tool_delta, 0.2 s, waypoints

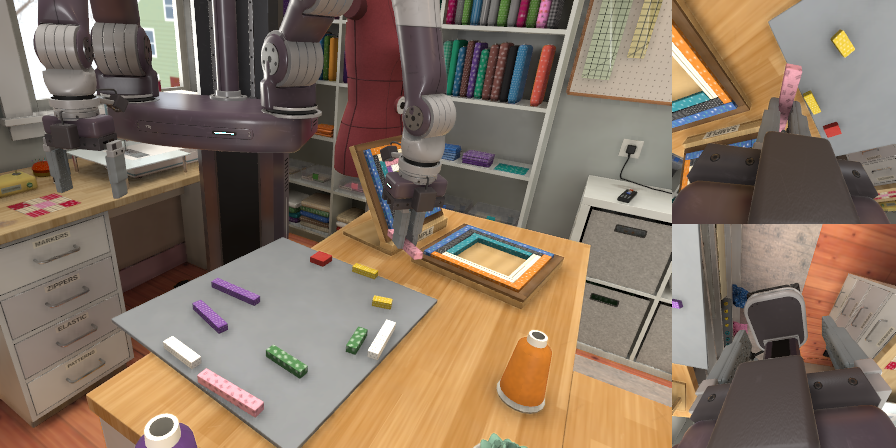R -412 269 703, 0 100 0, -99 0 15, 94. L 143 335 692, -4 100 8, -96 -1 -29, 15. Base. Camera 1130, 2 41 91, 100 -5 0

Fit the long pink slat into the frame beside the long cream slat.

R500500500500500500500 L510447502499502483485 B500500500
